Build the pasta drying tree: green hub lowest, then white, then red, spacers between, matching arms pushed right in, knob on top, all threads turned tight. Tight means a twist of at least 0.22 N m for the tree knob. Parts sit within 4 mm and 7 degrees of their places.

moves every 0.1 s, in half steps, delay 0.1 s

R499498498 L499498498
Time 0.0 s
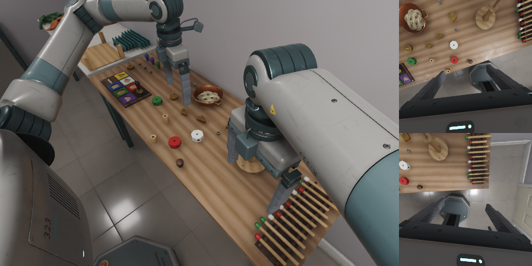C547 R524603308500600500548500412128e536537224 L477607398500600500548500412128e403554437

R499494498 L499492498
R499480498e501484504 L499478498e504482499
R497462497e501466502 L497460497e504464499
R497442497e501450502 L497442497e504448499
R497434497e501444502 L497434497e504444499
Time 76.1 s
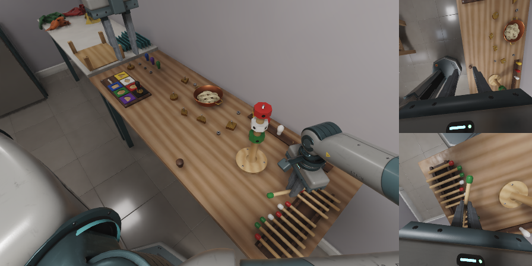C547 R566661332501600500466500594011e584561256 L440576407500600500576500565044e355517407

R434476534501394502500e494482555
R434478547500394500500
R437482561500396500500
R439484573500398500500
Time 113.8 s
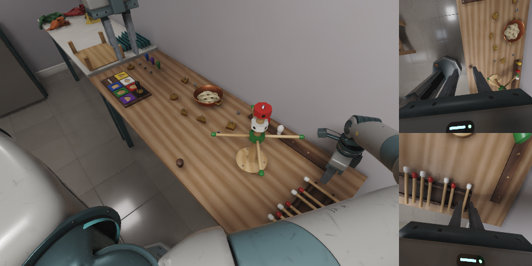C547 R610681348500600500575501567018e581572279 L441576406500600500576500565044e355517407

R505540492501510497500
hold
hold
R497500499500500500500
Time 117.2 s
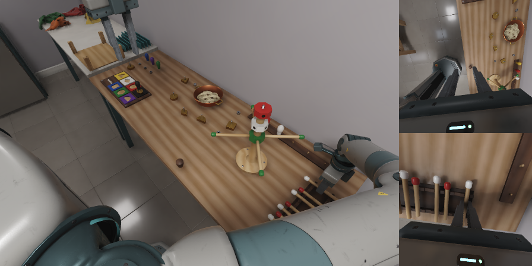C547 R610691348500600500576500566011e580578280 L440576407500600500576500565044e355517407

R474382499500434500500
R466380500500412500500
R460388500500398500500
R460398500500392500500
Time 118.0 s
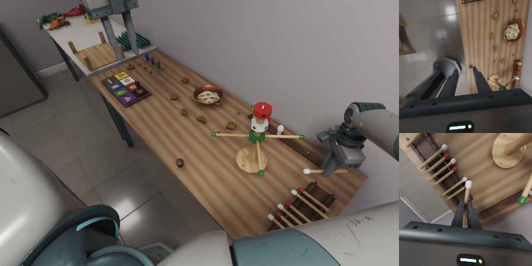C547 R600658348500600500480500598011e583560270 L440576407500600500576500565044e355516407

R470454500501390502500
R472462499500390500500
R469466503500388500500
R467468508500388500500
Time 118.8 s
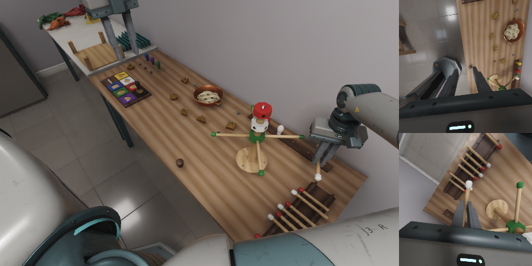C547 R590647351500600500402500521011e582556269 L440576407500600500576500565044e355517407

R431462538499390503500e491486539
R423464547501392502500e488484549
R418470555501404502500e484488563
R417480560500420500500
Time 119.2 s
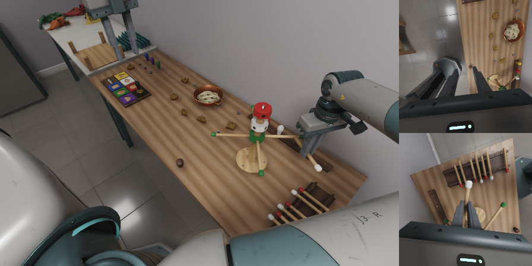C547 R577641358500600500411500455011e581553275 L440576407500600500576500565044e355517407

R429492557500448500500
R445502548500470500500
R467504531
hold
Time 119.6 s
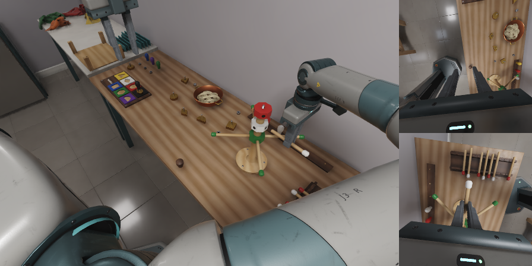C547 R568640366500600499423499436011e578553284 L440576407500600500576500565044e355517407

hold
hold
hold
hold
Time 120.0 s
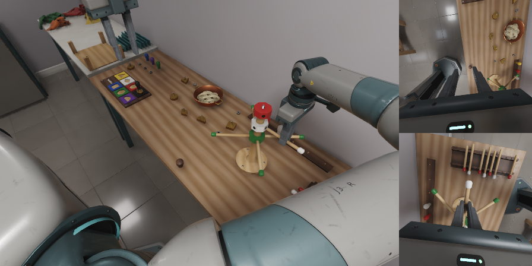C547 R567641367500600500424500435011e578553285 L440576407500600500576500565044e355517407

hold
hold
R499498498
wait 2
R497500499
R496500501502500499500
R493498505
R491498510
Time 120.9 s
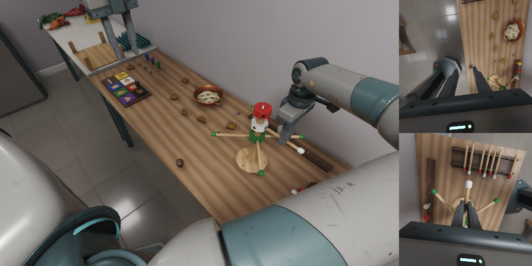C547 R567641368500600500424500435011e578553285 L440576407500600500576500565044e355517407

R486498514
R483498517
R480498520
R477498523
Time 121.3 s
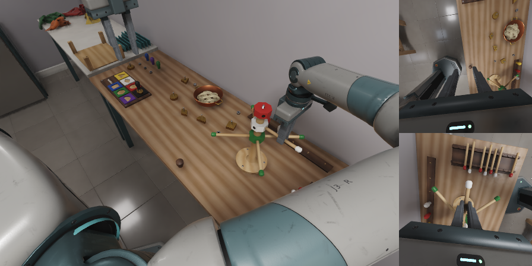C547 R565641369500600500424500435011e577553287 L441576406500600500576500565044e355517407

R475498526
R475498526
hold
R485496516
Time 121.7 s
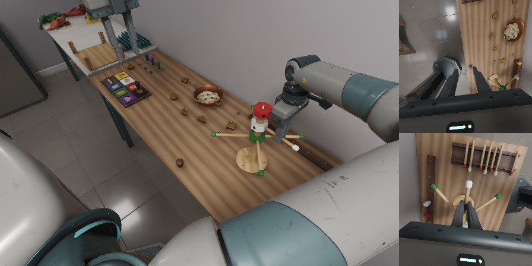C547 R563641372500600500424500435011e576553291 L441576406500600500576500565044e356517407

hold
hold
R493498505
R496498501503500501513
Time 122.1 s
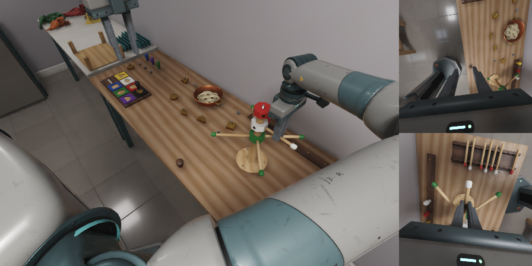C547 R563641372500600499424500435011e576553291 L441576406500600500576500565044e355517407

hold
hold
R501498496
R501494496
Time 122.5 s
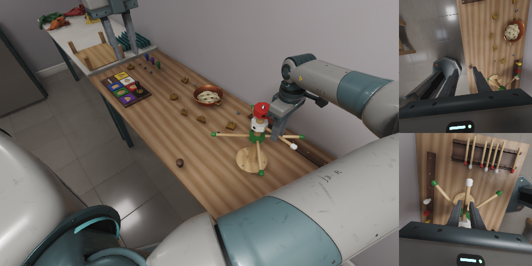C547 R562641373500600500424500435024e576553291 L440576407500600500576500565044e355517407

R501478496
R501458496500502500500
R504432492500514500500
R509414484499532498500e496452484
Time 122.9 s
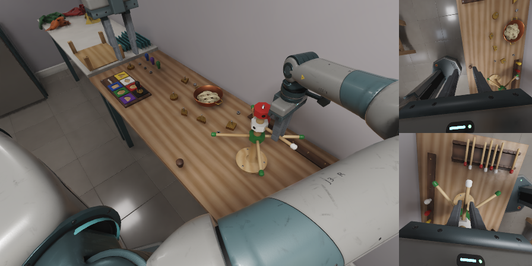C547 R563637373500600500423500436024e576551289 L440576407500600500576500565044e355517407

R520414472499554498500
R526428459500574500500
R537456449500592500500
R543480442500602500497
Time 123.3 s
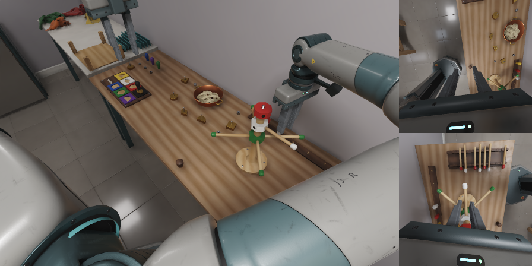C547 R567624367500600501405500468024e577544283 L440576407500600500576500565044e355517407

R549502440500608500500e513496448
R548516438500610500500e513502448
R548530438500612500500e513508453
R546538439500612500500e513514453
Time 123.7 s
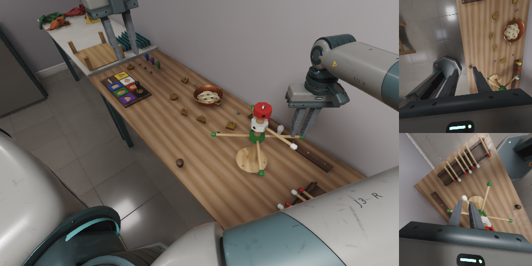C547 R574625359500600500402500521021e580544273 L440576407500600500576500565044e355517407

R545548441500612500500
R544558444500612500497
R540568447500612500500
R537578450498612501500
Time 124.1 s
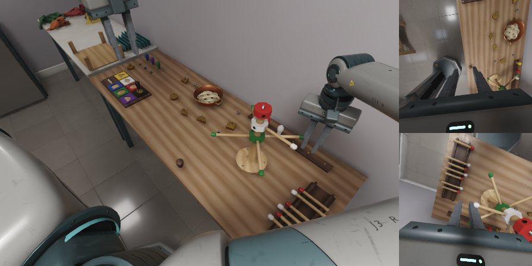C547 R582635349500600500439500579018e582548265 L440576407500600500576500565044e355517407

R532586454500612500500e508532480
R529596458499612498500e507538485
R527602458499612498500e509556484
R526610461500612500500
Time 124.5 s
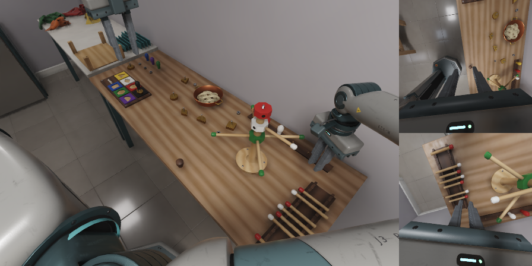C547 R587648343500600500489500599018e583554262 L440576407500600500576500565044e355517407

R526618461500612500500
R525624463500612500500
R522628467499602498500
R518624472499588498500
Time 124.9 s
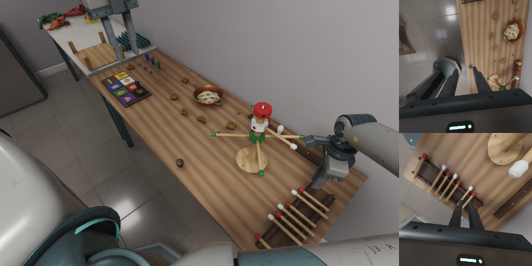C547 R592667337499600500549501587018e584564260 L440576406500600500576500565044e355517407

R512604479501562497500
R504576488502536499500
R502544493
hold
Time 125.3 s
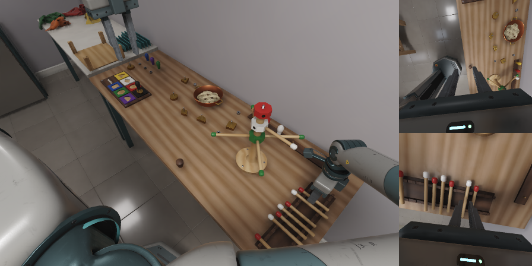C547 R594685334499600500576501565018e584571262 L440576407500600500576500565044e355517407

hold
hold
hold
hold
R498508501e499500520
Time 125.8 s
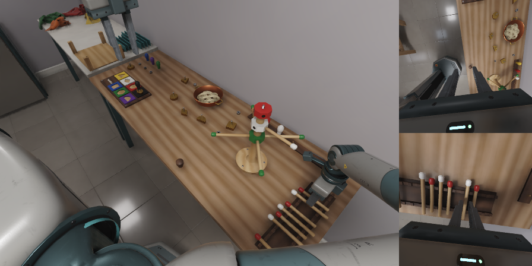C547 R594686334500600500576500565018e584572262 L440576407500600500576500565044e355517407

R496520501e497504522
R496532501499500498500e497516527
R498540501
R497538499
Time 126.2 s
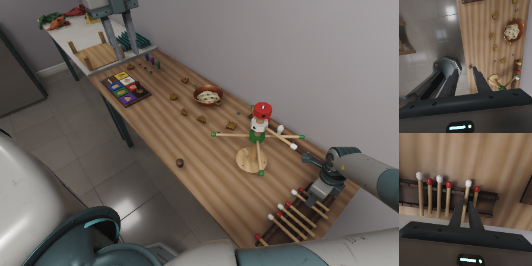C547 R594691334500600500576500565018e584573265 L440576407500600500576500565044e355517407

R497530499
R497516499
R497508499
hold
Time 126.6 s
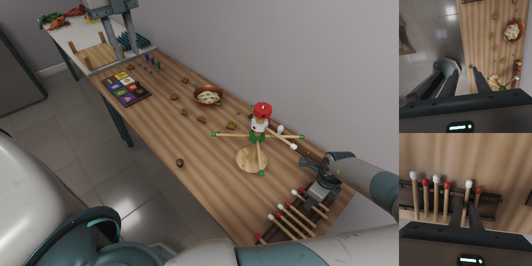C547 R594694334500600500576500565018e583576266 L440576407500600500576500565044e355517407

R498498501500500500482
hold
hold
hold
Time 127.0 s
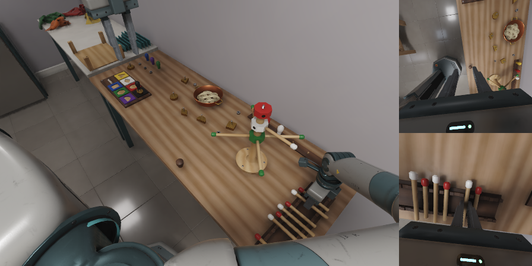C547 R594694334500600500576500565011e583576266 L440576407500600500576500565044e355517407

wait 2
R497478499
R496456499
R483420506
R466394512
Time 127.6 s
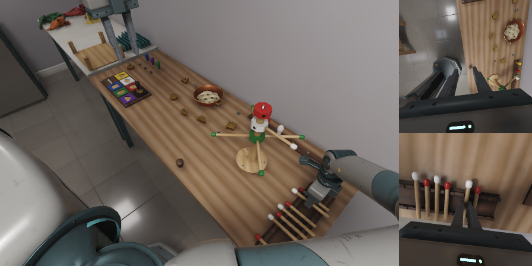C547 R593689334500600500576500565011e584573264 L441576407500600500576500565044e355517407

R441372525e501436491
R419364534e498434507
R400364542e495430521
R390370548e491434535
